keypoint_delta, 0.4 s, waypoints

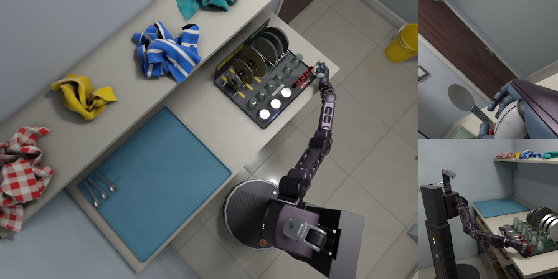R 568 1200 667, -73 5 68, 68 3 73, 10, tips 14 23 90, 15 55 91, 5 36 61, -8 33 54, -18 32 49. Base. Camera 1290, 0 98 21, 100 0 0

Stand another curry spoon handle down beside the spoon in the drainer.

R517494484497500497503500503i500500500m500500501r500501501l500501501 B500500500
